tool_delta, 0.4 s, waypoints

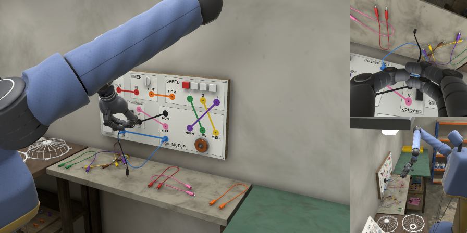R -211 462 1361, 20 83 51, -96 7 27, 0, tips 0 -9 159, 15 3 160, -15 5 161. Base. Camera 1526, 0 29 96, 100 1 0

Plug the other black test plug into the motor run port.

R510531538495486500500t500506496i500496497m500494496 B500500500
